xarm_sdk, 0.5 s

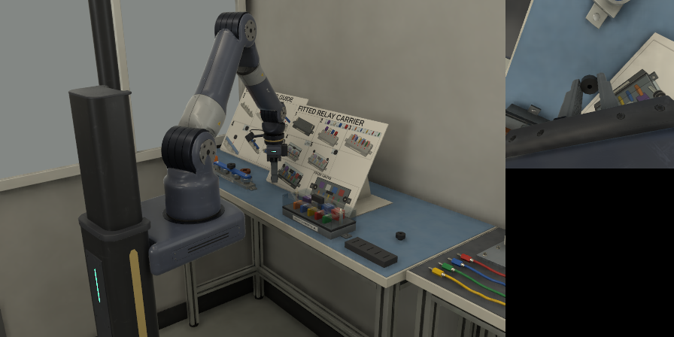R 483 128 56, -1 -1 -100, 70 71 -1, 25. Base. Camera -637 -1034 636, 63 71 -32, 74 -67 -3
arm.set_servo_cartesian([482.5, 128.4, 55.5, -179.5, -0.1, 135.3])
arm.set_gripper_position(191)
base.move(0.0, 0.0, 0.0)

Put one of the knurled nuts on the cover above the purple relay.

arm.set_servo_cartesian([442.7, 31.6, 104.8, -179.8, -0.5, 151.2])
arm.set_gripper_position(3)
base.move(0.0, 0.1, 0.0)
